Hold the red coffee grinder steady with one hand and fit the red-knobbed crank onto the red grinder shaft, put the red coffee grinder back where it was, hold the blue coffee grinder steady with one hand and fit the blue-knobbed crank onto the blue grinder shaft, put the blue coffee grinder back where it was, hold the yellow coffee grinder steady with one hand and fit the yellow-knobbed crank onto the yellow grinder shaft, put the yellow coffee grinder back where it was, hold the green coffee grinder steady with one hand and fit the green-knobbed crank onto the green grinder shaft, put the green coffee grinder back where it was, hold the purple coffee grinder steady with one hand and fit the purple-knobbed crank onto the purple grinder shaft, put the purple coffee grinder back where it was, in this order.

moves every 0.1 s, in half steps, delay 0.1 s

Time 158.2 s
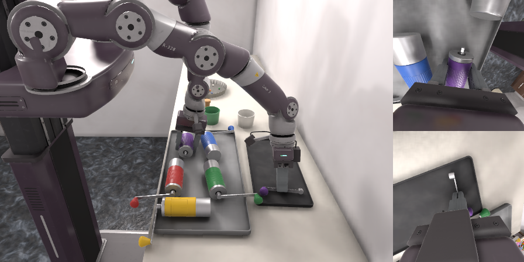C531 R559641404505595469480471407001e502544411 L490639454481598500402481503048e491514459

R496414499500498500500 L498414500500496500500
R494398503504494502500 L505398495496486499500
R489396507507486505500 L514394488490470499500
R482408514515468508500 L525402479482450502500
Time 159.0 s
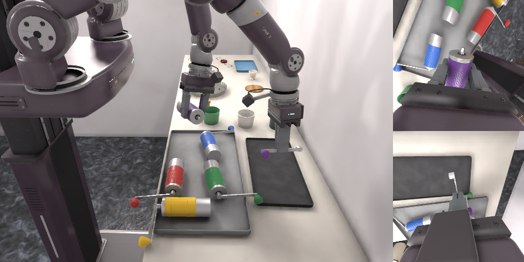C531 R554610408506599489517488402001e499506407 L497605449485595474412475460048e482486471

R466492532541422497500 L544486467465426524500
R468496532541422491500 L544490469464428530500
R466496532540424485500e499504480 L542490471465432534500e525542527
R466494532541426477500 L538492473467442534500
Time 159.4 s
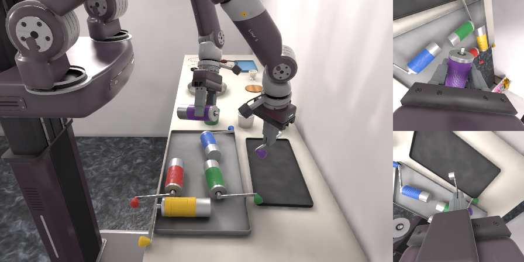C531 R547608415504598521568513428001e496501400 L507602441491583445451449430048e486490478

R464492532542428471500 L531492478470452532500
R464490528538436469500 L522492485477466525500
R463492523534448472500 L515494490486478516500
R461494519525462477500 L507496495493490509500
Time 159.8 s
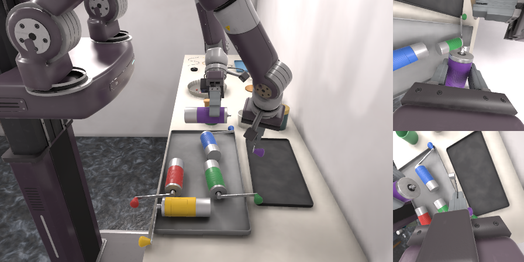C531 R540607422503587550597510476001e494503394 L514601436496568427491427432048e490497482

R462496513518476482500
R465498508509488491500
R473498503
R484498500
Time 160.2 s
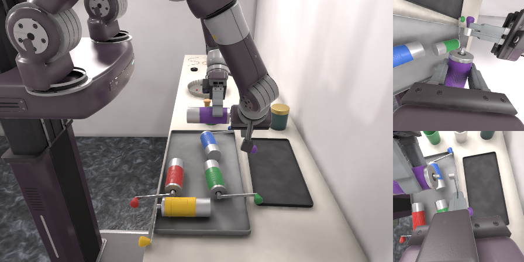C531 R532607425503579562600499497001e491504391 L515601436497566425497425434048e491499482

R490498501
hold
hold
hold
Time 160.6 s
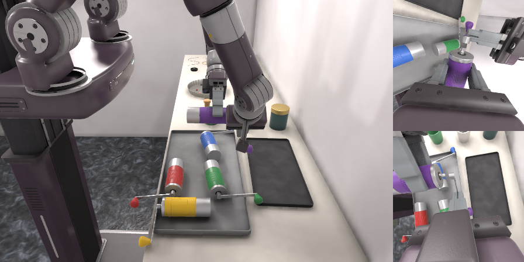C531 R530606425502579562600499497001e490503391 L515601436497566425497425434048e491499482

R496498499
Re494510497
hold
hold
R498498504
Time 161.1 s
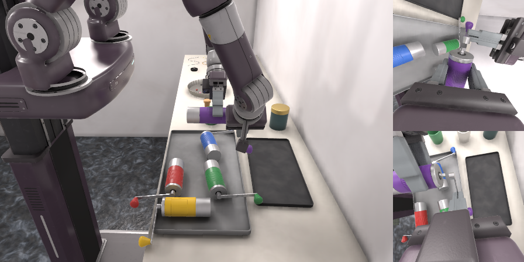C531 R530607425502579562600499497001e490503391 L515601436497566425497425434048e491499482

R497498506
R497498506
R493498505
R489498505
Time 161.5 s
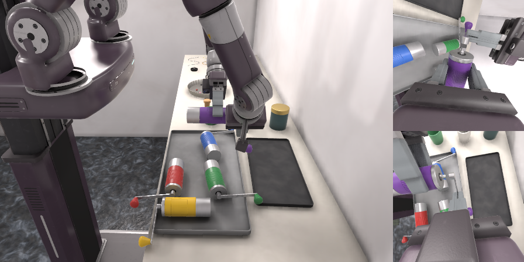C531 R530607426502579562600499497001e489503392 L515601436497566425497425434048e491499482

R488498502
R486498500
R484498500
R484498500
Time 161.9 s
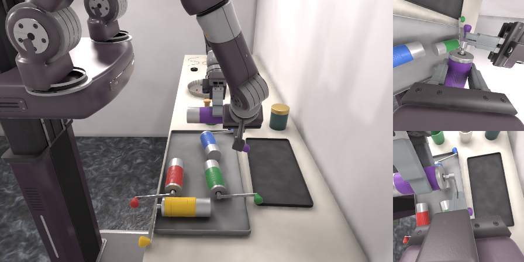C531 R528607427503579562600499497001e489503392 L515601436497566425497425434048e491499482

R486498500500498500500
R490498501
hold
R494498501
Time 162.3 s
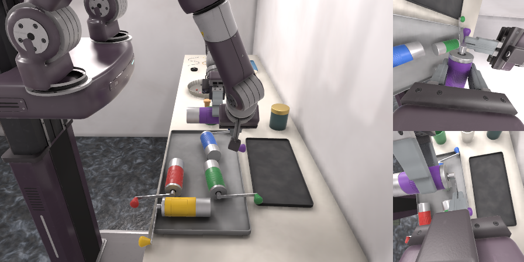C531 R526606427502579562600499497001e488502392 L515601436497566425497425434048e491499482

hold
hold
R498498500500500500500
hold
hold
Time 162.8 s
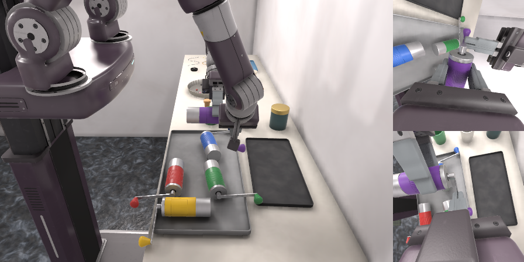C531 R526606427503579562600500495001e488502392 L515601436497566425497425434048e491499482

hold
R498498500500500500500
hold
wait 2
R498498500500500500519
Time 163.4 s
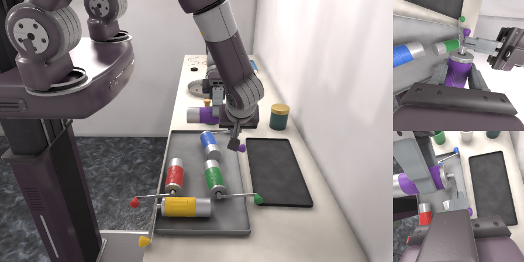C531 R526606427503579562600500495001e488502392 L515601436497566425497425434048e491499482

hold
hold
hold
R496496499500498498500
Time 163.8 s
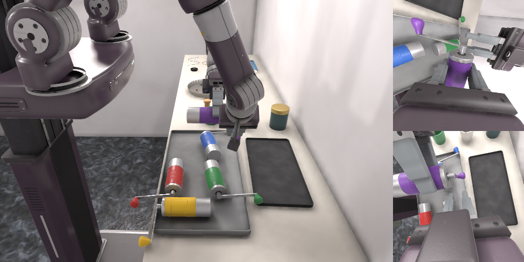C531 R526606426503579562600501495020e488502392 L515601436497566425497425434048e491499482

R495488493
R494478485500496498500 L496496501
R499466476 L492498503502504496500
R506458469 L481498506507510491500
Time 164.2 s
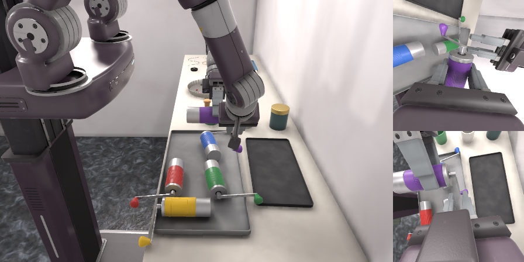C531 R525603424502579562600499497020e487500391 L515601436497566425496425434048e491499482

R516462468498502502500 L462500511514522482500
R518476466493508505500 L443502519522536473500
R504500452484516512500 L426502527531550466500
R486518434476524517540 L416502530535560464500
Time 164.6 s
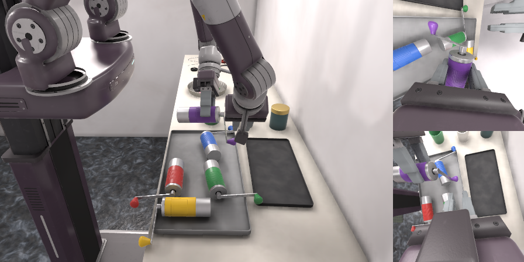C531 R528597416503581559600502493020e486495388 L506602439494576435470437428048e487494481

R466532415469534520540 L411502531534566468500
R454540403463540521540 L411502531532570474500
R448542401461542521540 L413502533531572478500
R446542400460544517532 L413502533531574482500
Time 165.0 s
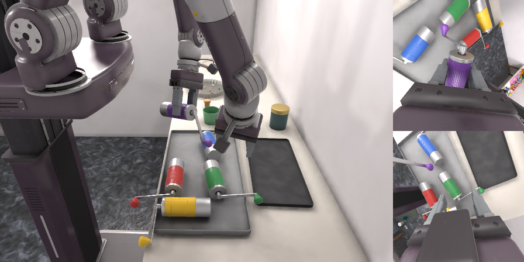C531 R521605398502592538593512466077e484492384 L487602446488591461425466443048e475485476

R446540400460544513500 L417500532530572488500
R450538405460542511500 L422502530527568493500
R458532418467536508500 L434516526522558499500
R466524437473530505500 L447536521516546502500
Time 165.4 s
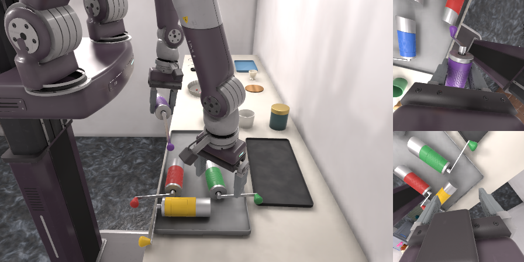C531 R510613377500599512577507436094e484492379 L471604452484598488403482483048e469479467

R477516461482520502500 L462564515512532504500
R486506482490510501500 L474580513508522501500
R491502495 L485576508
L496560503
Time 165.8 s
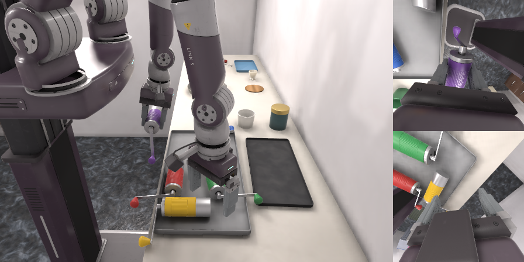C531 R506616369500600502568501427094e485492376 L464619455480598501402480503048e471491458

R498498502498500500500 L510536501
L522516501500500500500
L536506501
L548506500
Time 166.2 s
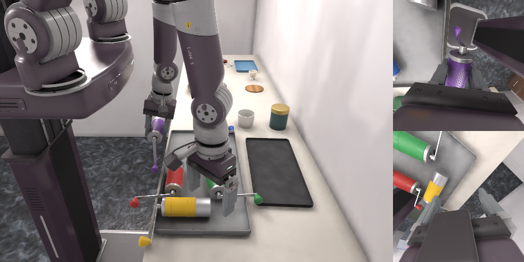C531 R506616369500600501568500427094e485492376 L467626455480598501402480504048e474500457

L559510499
L563514500
L561520500
L555526499
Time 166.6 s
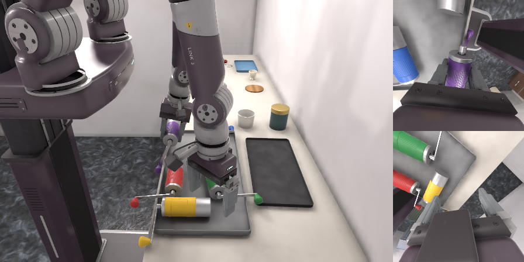C531 R506616369500600501568500427094e485492376 L480629455480598501402480503048e486503456

L544530500
L534532500
L522528501
L510522501
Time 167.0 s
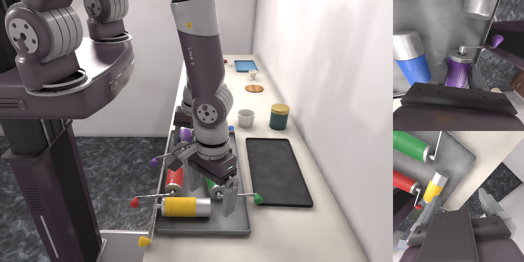C531 R506616369500600501568500427094e485492376 L489637454480598501402480503048e494510457

L504514501
L500508500500500498516
hold
hold
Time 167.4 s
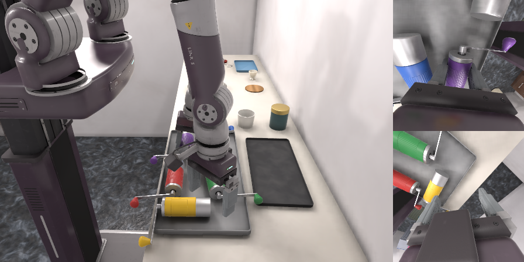C531 R506616369500600501568500427094e485492376 L490640454481598501402481503061e495514456

hold
L498500502
hold
hold
L498496502
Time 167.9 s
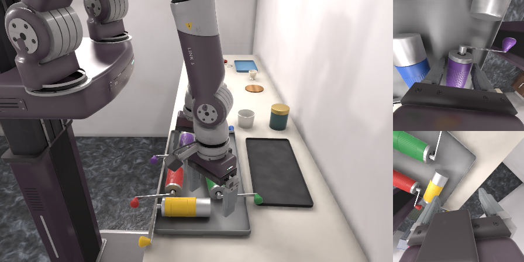C531 R506616369500600501568501427094e485492376 L490640454481598501402481503064e495514456

L498484502
L498470502
L499442508
L498418516
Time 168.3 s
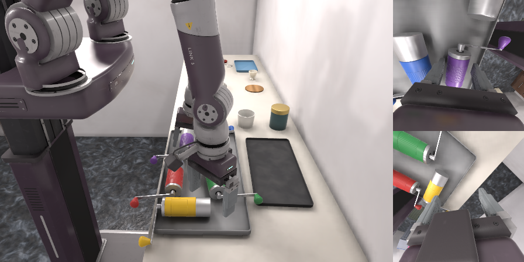C531 R506616369500600501568501427094e485492376 L490635454481598501402481503064e495511457

L497404536
L500402550500500500531
L498416544
L496436528
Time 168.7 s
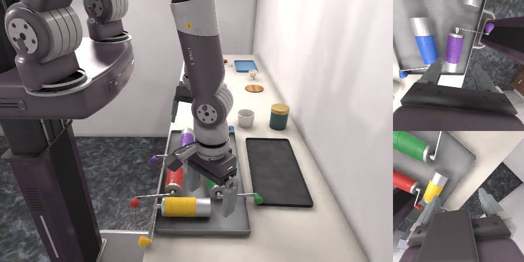C531 R506616369500600501568501427094e485492376 L491615462482598500402482503087e492492464

L498460512
L499478504
hold
hold
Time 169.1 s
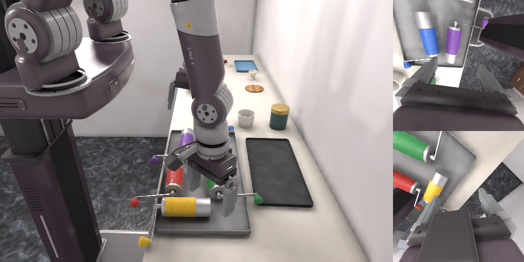C531 R506616369500600501568501427094e485493376 L491608464481598501402481503094e488483469

hold
hold
hold
hold
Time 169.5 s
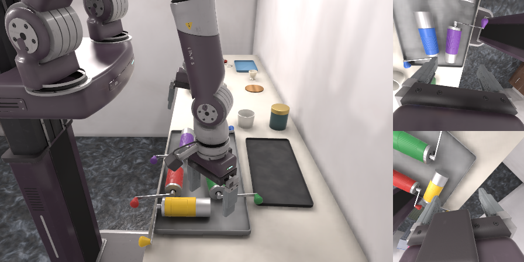C531 R506616369500600501568500427094e485492376 L490608464481598501402481503094e488483468

hold
hold
hold
hold
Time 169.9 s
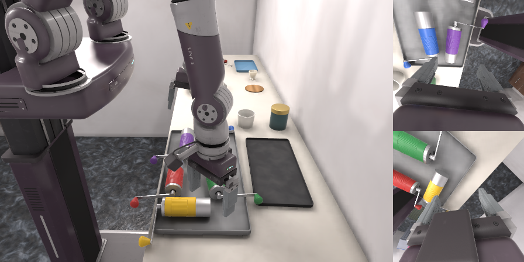C531 R506616369500600501568501427094e485492376 L490608464481598501402481503094e488483468

done
